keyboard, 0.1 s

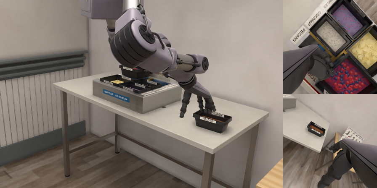R 216 413 1049, 0 100 0, 82 0 58, 96, tips 15 -12 123, 26 105 124, 5 106 125, -16 106 122, -40 102 103. L 45 446 1866, -54 58 60, -35 -81 47, 6, tips 15 -35 124, 21 -55 124, 5 -56 125, -11 -51 122, -29 -53 109. Base. Camera 1427, 1 31 95, 100 -4 0

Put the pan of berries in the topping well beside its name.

L> f7 x6
